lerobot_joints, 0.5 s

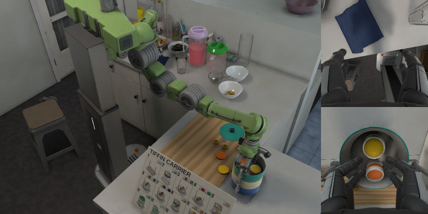R joints 79 46 35 19 137 124 -133, 199 -785 140, 0 0 -100, -98 -19 0, 52, tips 19 -34 147, 18 34 146, -18 29 149, -18 -29 149. L joints 10 -25 90 52 70 -160 150, 459 263 151, 0 0 -100, 0 -100 0, 126, tips 18 74 147, 18 -74 147, -18 -74 147, -18 74 147. Torso joints 701. Base. Camera -592 -1260 1253, 44 61 -66, 79 -61 -5
{"right_j1.pos": 78.6, "right_j2.pos": 45.5, "right_j3.pos": 34.8, "right_j4.pos": 19.5, "right_j5.pos": 136.6, "right_j6.pos": 124.2, "right_j7.pos": -133.2, "right_grip.pos": 41, "right_thumb_x.pos": 18.5, "right_thumb_y.pos": -34.2, "right_thumb_z.pos": 146.5, "right_index_x.pos": 18.4, "right_index_y.pos": 33.8, "right_index_z.pos": 146.4, "right_middle_x.pos": -18.4, "right_middle_y.pos": 29.4, "right_middle_z.pos": 148.8, "right_ring_x.pos": -18.4, "right_ring_y.pos": -28.9, "right_ring_z.pos": 149.0, "left_j1.pos": 10.1, "left_j2.pos": -25.3, "left_j3.pos": 90.2, "left_j4.pos": 52.2, "left_j5.pos": 70.3, "left_j6.pos": -159.7, "left_j7.pos": 150.2, "left_grip.pos": 100, "left_thumb_x.pos": 18.4, "left_thumb_y.pos": 74.0, "left_thumb_z.pos": 146.6, "left_index_x.pos": 18.4, "left_index_y.pos": -74.1, "left_index_z.pos": 146.5, "left_middle_x.pos": -18.4, "left_middle_y.pos": -74.1, "left_middle_z.pos": 146.5, "left_ring_x.pos": -18.4, "left_ring_y.pos": 74.1, "left_ring_z.pos": 146.5, "t1.pos": 700.9, "forward.pos": 0.0, "left.pos": 0.0, "turn_left.pos": 0.0}

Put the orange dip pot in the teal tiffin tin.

{"right_j1.pos": 78.6, "right_j2.pos": 45.3, "right_j3.pos": 34.9, "right_j4.pos": 19.6, "right_j5.pos": 136.7, "right_j6.pos": 124.1, "right_j7.pos": -133.1, "right_grip.pos": 42, "right_thumb_x.pos": 18.5, "right_thumb_y.pos": -34.4, "right_thumb_z.pos": 146.5, "right_index_x.pos": 18.4, "right_index_y.pos": 34.3, "right_index_z.pos": 147.1, "right_middle_x.pos": -18.4, "right_middle_y.pos": 33.4, "right_middle_z.pos": 148.8, "right_ring_x.pos": -18.4, "right_ring_y.pos": -33.0, "right_ring_z.pos": 149.0, "left_j1.pos": 10.1, "left_j2.pos": -25.3, "left_j3.pos": 90.2, "left_j4.pos": 52.2, "left_j5.pos": 70.3, "left_j6.pos": -159.7, "left_j7.pos": 150.2, "left_grip.pos": 100, "left_thumb_x.pos": 18.4, "left_thumb_y.pos": 74.0, "left_thumb_z.pos": 146.6, "left_index_x.pos": 18.4, "left_index_y.pos": -74.1, "left_index_z.pos": 146.5, "left_middle_x.pos": -18.4, "left_middle_y.pos": -74.1, "left_middle_z.pos": 146.5, "left_ring_x.pos": -18.4, "left_ring_y.pos": 74.1, "left_ring_z.pos": 146.5, "t1.pos": 700.9, "forward.pos": 0.2, "left.pos": 0.1, "turn_left.pos": 0.0}
